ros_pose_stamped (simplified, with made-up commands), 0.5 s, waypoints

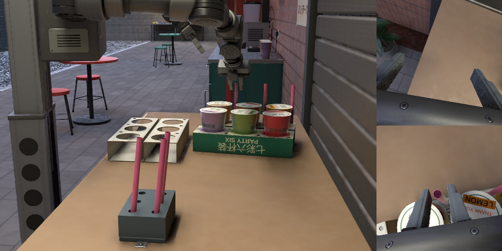R 613 57 200, 23 59 -78, 93 -36 0, 26. L 534 450 307, 61 -5 -79, -9 -100 -1, 104. Base. Camera 252 -1611 469, 10 97 -24, 99 -11 0
right_pose: {position: {x: 0.6127, y: 0.0568, z: 0.1999}, orientation: {x: -0.777, y: -0.532, z: -0.276, w: 0.190}}
right_gripper: {position: 0.0260}
left_pose: {position: {x: 0.5335, y: 0.4502, z: 0.3067}, orientation: {x: 0.945, y: -0.042, z: 0.325, w: 0.012}}
left_gripper: {position: 0.1038}
base: {forward: 0.0000, left: 0.0000, turn_left: 0.000}

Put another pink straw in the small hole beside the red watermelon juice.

right_pose: {position: {x: 0.6067, y: -0.0096, z: 0.2435}, orientation: {x: -0.813, y: -0.481, z: -0.282, w: 0.170}}
left_pose: {position: {x: 0.5335, y: 0.4505, z: 0.3066}, orientation: {x: 0.945, y: -0.042, z: 0.325, w: 0.012}}
base: {forward: -0.0001, left: 0.0000, turn_left: 0.000}
